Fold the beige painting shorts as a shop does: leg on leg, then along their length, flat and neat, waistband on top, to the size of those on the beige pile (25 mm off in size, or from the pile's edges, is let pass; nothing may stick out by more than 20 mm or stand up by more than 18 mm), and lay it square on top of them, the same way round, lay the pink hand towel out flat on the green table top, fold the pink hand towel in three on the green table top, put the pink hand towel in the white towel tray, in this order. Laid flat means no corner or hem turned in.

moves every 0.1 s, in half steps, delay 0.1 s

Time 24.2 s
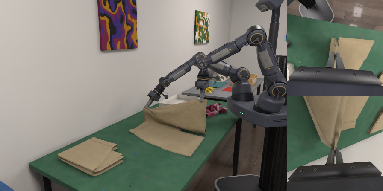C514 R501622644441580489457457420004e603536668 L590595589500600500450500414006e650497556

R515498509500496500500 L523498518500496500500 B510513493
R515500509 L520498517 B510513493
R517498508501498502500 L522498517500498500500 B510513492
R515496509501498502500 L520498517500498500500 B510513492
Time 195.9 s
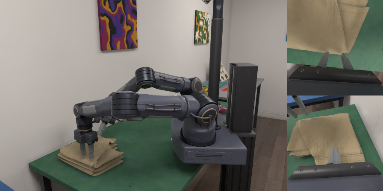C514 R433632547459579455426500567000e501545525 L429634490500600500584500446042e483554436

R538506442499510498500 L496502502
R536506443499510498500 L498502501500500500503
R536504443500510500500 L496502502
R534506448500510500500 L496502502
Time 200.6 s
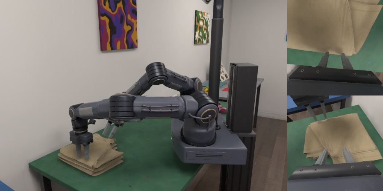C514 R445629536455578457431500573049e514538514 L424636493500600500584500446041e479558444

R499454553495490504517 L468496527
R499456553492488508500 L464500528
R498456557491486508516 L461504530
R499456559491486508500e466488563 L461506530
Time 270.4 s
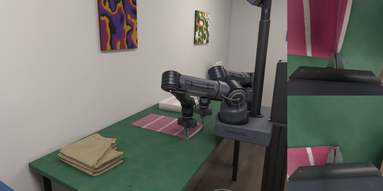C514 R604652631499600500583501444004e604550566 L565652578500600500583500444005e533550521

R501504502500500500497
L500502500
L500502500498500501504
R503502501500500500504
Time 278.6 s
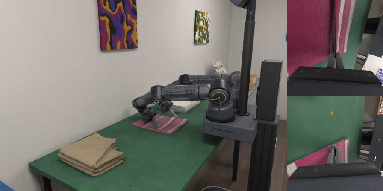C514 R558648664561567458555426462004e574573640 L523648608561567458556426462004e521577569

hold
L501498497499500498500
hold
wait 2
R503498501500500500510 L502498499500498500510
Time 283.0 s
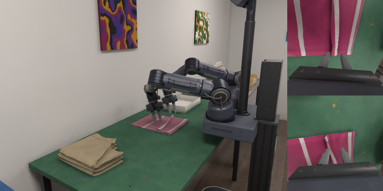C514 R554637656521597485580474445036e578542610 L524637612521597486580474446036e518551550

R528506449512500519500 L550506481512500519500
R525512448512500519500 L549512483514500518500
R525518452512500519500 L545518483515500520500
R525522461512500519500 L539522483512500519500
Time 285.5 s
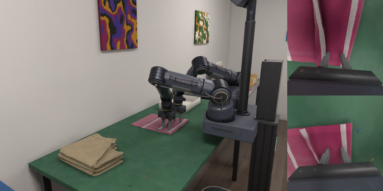C514 R559650643500600500583500443036e585539590 L535650608500600500583500444036e519547546

R474500520 L474498520
R474500520 L476498519
R474498520498500501500 L474498520
R474498520 L474498520
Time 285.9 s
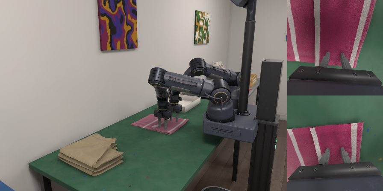C514 R553650648500600500582500443036e582542594 L529650613500600500583500444036e518549548

R474500520 L475498522
R474500520 L475498522
R473498523 L472498521
R474498520 L472500521
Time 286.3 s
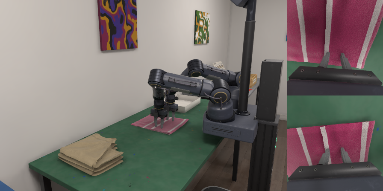C514 R546650652500600500583500444036e580544599 L523650617500600500583500444036e518551550

R472498521 L473500523
R472498521 L473498523
R474498520 L474498520
R476500519 L475498517
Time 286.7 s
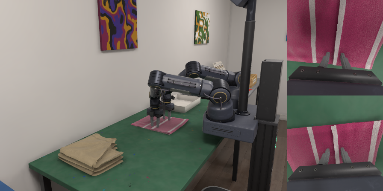C514 R540650656500600500583500444036e578547603 L516650622500600500583500444036e518553553

R476498519 L475498517
R481496521 L477494517
R483492522 L476492515
R487486525 L477486512
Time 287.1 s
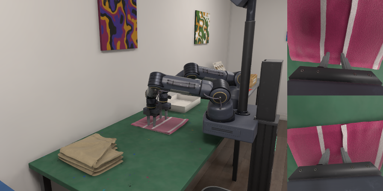C514 R534650661500600500583500444036e576550608 L510650626500600500583500444036e518556556

R488482527 L478482509
R492480527 L480480509
R495480524 L483480507
R497484519 L489484505
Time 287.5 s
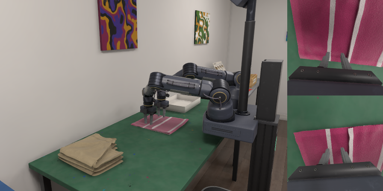C514 R531646666500600500583500444036e575550613 L505647628500600500583500444036e518556557

R498490512 L493488505
R501494506
L500496500
L502498499
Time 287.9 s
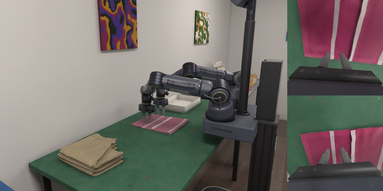C514 R530644669500600500583500444036e575550615 L503644629500600500583500444036e518555558

hold
R502498499
hold
hold
L504500498
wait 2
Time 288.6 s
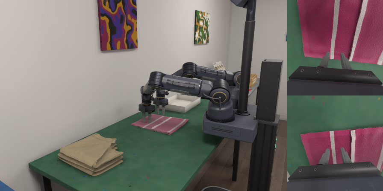C514 R530644669500600500583500444036e575550615 L503644629500600500583500444036e518555558

hold
R499498509 L494498502
R496498517 L487498506
R490500528 L478498509
R485500535 L468498512
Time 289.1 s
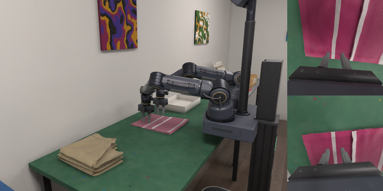C514 R530644671500600500583500444036e574550617 L501644629500600500583500444036e518556558

R483502542 L461500515
R480502545500500500497 L459502516500502500500
R477504549500500500497 L457502516
R475504548 L456502519
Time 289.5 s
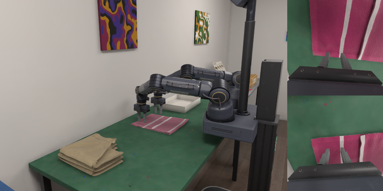C514 R525645680500600499583499444036e573555626 L493645632500600500582500443036e519560563

R472508547 L455506522501500502500
R471512545501500502500 L454512524
R478518535 L464518518
R489520520 L480520509
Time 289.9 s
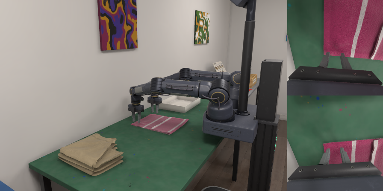C514 R520646689501600500583499444033e574563639 L484646636500600500582500443036e521566571

R497520508 L492520501
R499518503 L500518500
R502510499 L502510499
L502502499
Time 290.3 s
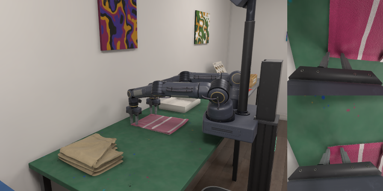C514 R517651693500600500583500444033e574569645 L479651638500600500582500443036e523571575

L502498499500500500497
hold
R502500499 L504498498
L504498498500500500490
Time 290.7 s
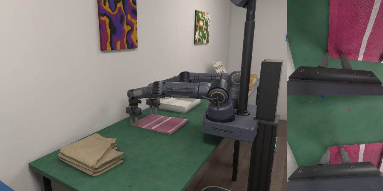C514 R517652693500600500583500444033e574569645 L479652638500600500582500443035e523572576

hold
L502498499500500500510
hold
L504498498
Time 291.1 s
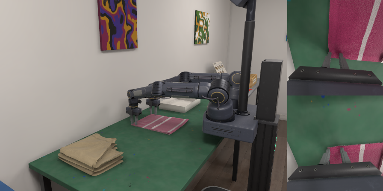C514 R517652693500600500583500444033e575569645 L479652638500600500582500443025e523572576

hold
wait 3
R504500498 L502500499
R504502498 L502504499
R504504498 L504506498
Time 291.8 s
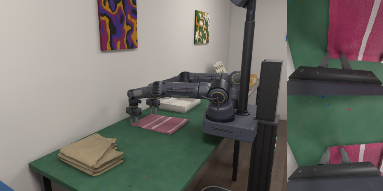C514 R517652693500600500583500444033e574569645 L479652638500600500582500443035e523572576

L504506498
hold
R504504498
hold
R504504498
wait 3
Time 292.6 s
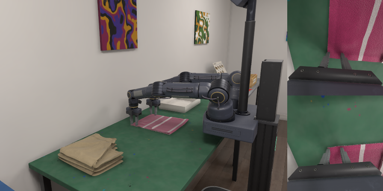C514 R517652693500600500583500444033e575569645 L479652638500600500582500443035e523572576

R504506498500500500494 L504506498500500500494
R507504497 L507506497
R509504496 L509506496
R508504494 L508506494
R508504494 L508504494500500500494
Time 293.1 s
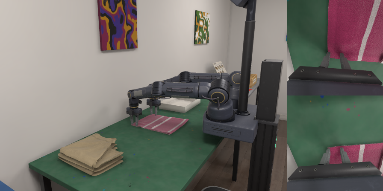C514 R518652692500600500583500444027e574569644 L480652638500600500582500443029e523572575

R508506494500500500494 L508506494500500500494
L508506494500500500494
R509504496499500498494 L508504494500500500494
R509504496 L507506495500500500494
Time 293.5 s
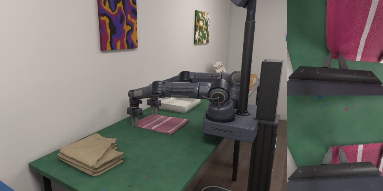C514 R518652692499600500583501444021e574567642 L481652637500600501582500443021e522571574

R509506496500500500494 L507506495500500500494
R509504496 L508504494
R509504496500500500497 L508506494500500500496
R507506497
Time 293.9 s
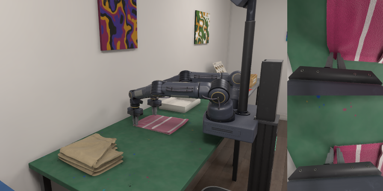C514 R519652691500600500583500444005e574566641 L482652636500600501582501443007e521570572

R506506498499500498497 L505504496498500501497
hold
L503506497
hold
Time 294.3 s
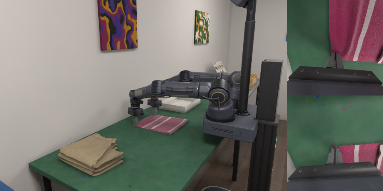C514 R519652691500600500583500444003e574566641 L482652636499600500582501443004e521570572

L503506497499500498497
R506504499500500500504
hold
R504506500 L503504497500500500504
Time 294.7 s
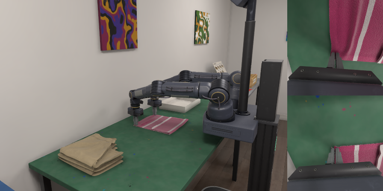C514 R520652691500600500583500444003e574566640 L482652636500600500582500443003e521570572

R504506500
L501506497
hold
hold
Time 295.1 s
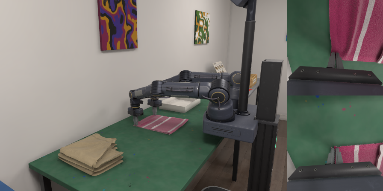C514 R519652691500600500583500444003e574566640 L482652636500600501582500443003e521570572

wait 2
R508498499 L504498494
R509490496 L505488491
R513476494 L508476488498498501500
R516462491502502499500 L512464486
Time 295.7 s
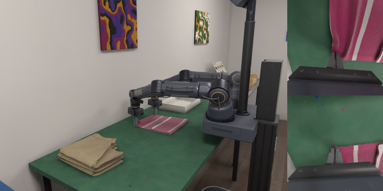C514 R520651690500600500583500444003e573565639 L483651635500600501582500443003e521569570

R521456489 L514456483
R523456488 L520454481
R527454486 L524454479
R530456483 L525456478
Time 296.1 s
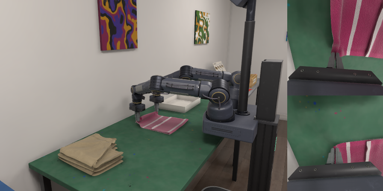C514 R524642687500600500582500443003e573557633 L486642633500600500582500443003e519562565

R533458481 L528458475
R535460481 L532462473
R537464480 L535466474
R541468478 L536470473
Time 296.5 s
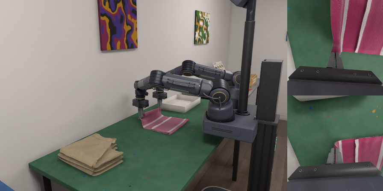C514 R530635683500600500582500443003e575547625 L492634629500600500582500443003e519553558

R542472476 L539472470499498503500
R544476475503500503500 L540476467500498504500
R544480475 L540480467502500506500
R545482472503500503500 L543482468502500506500
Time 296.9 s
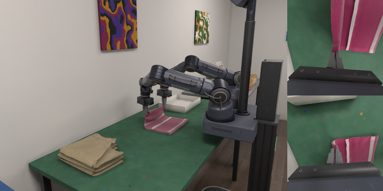C514 R539628677498600501582502443003e578539617 L501628622498600501583502444003e519545550

R546488471504500505500 L545488468502500506500
R547492473506500508500 L545494468505500507500
R547498473508500509500 L542498467507500510500
R545502474509500511500 L540502467508500514500
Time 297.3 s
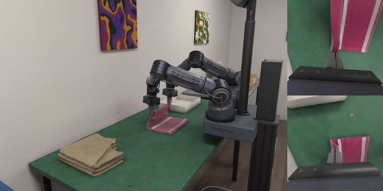C514 R547626672494600504582507443003e583531608 L509626617494600504582507444003e521538542

R542506476509500511500 L539506470508500514500
R537508480509500511500 L536508473507500510500
R530508485508500508500 L528508479504498509500
R522506491505500507500 L520506485503498507500
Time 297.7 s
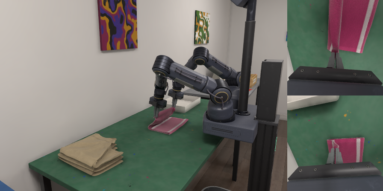C514 R556628665485598510581518444003e588525601 L518628610485598510581518444003e524532536

L511504491502500504500
R506500499 L503500497
hold
hold
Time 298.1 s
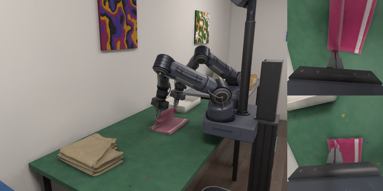C514 R558629664483598511581520444003e590523599 L520629609483598512581521445003e525531536

R502498504
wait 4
R505500502503500503500 L505502496502500504500
R509504501504500505500 L508504492503500507500
R511506495506500508500 L509506492504498509500
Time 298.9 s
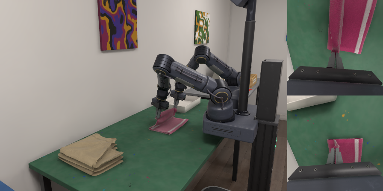C514 R558629664482598512580522445003e590523599 L521629609482598513580522445003e525530535

R515510494509500511500 L513510490506498513500
R518514492511500515500 L519516488508500514500
R520518491512500517500e506494498 L520520487509500516500
R522520491512500517500 L522522486510500518500
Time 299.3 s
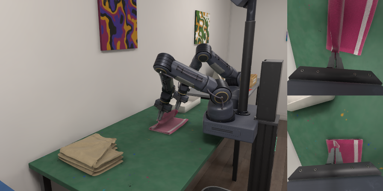C514 R561632662473595518578532446003e592520599 L523632607473595518578532447003e526529535

R521522489513500514500 L522522486512500517500
R523526488513500514500 L522524484512500517500e483538496
R521526489512500517500 L520526485510500518500e478550499
R522528491512500517500 L520528485509500516500
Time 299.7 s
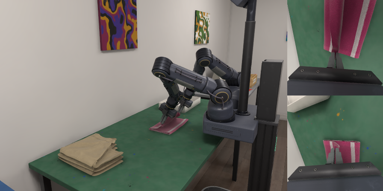C514 R565637659463589525574545449003e591527591 L528637604462589525573545450003e523534535

R522528491511500515500 L520530487511500515500
R520530491511500515500 L520530487511498515500
R518528492510500513500 L517526488508498514500
R515520496508500509500 L511520491504500509500
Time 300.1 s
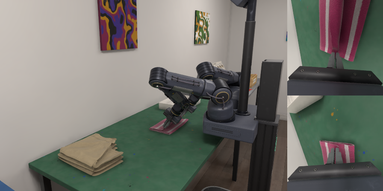C514 R569644657454583532568556453003e590546577 L532644602453582532568557454003e519547536

R512514497505502507500 L510516493502500506500
L505508496502500504500
hold
R503500501
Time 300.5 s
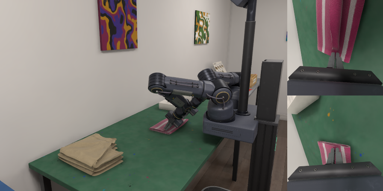C514 R571646656451580534566560455003e592555572 L533647601450580534566560455003e517555537

L502498499
R503500503501500502510 L502498499498498501510
R503500503501500502507 L502498499500498500507
R504500500500500500517 L500498500500500500517
L502496499
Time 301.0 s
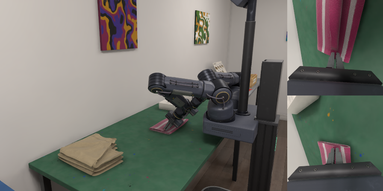C514 R571647656450580535565561455009e592556572 L533647601450580534566560455012e517555537

R504498498500498500512 L503496501498500501512
R504498498 L504496500
R504496498499500498516 L506496498500500500513
R506496498 L506494498499500498500
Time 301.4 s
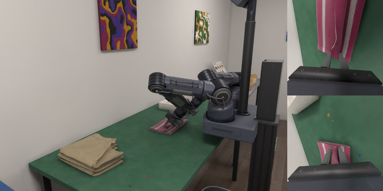C514 R571646656450580534566560455025e592556571 L533646601450580533566560455025e517554537

R506496498497500499500 L506494498
R508496494497500497500 L509494496497500497500
R512494493496500495500 L513494494496500495500
R514492492495500493500 L517494493495500493500
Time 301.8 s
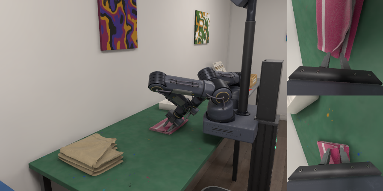C514 R572646655452581533567558454030e592553572 L534645600451581532567558454030e517552537

R514494492495500493504 L516494491495500493504
R516494491495500493500e503480503 L514492492495500493500
R516494491495500493500e502478506 L514492492495500493500
R512490493493500490500 L513490494494500492500
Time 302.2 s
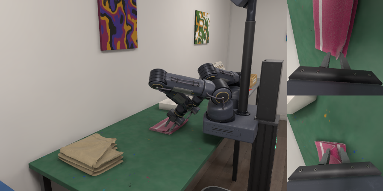C514 R575644653456585530570553452034e593547574 L537644598456585529570553452030e518549537

R507488495493500488500 L510488498491500489500
R505486496490500487500 L507484501489500485500
R505484496489500485500 L509484501489500485500
R506482493489500485500 L508482499490500487500e515464494
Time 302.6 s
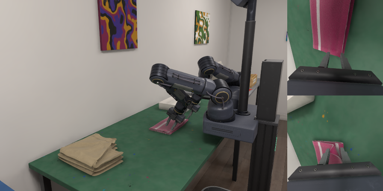C514 R576642651464590525574544449034e593536580 L539642597463590524574544449034e520541537

R506484493490500487500 L508484499490500487500
R507486495490500487500e513436562 L508484499489500485500
R505484496490500487500e514442564 L509484501492500486500
R502490499e510464539 L507490501496500491500
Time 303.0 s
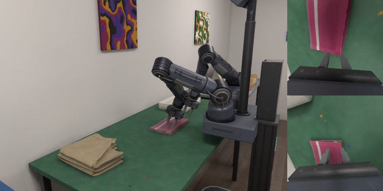C514 R577639650472594519578533447034e595520593 L540639597472594518578534447034e524534536

hold
hold
hold
R501500497499500498503 L503502503498500501503
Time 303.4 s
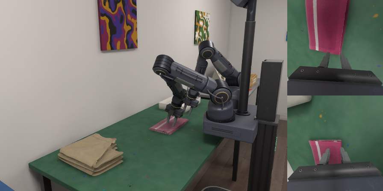C514 R577638650477596516579528446034e596516598 L541637597477596515579527446034e525532535

R498504494498500496508 L505504507497500499508
R494508492496500495500 L507508510498500494500
R493512488495500493515 L509512511497500493511
R490514487494500492500 L508516514494500492500
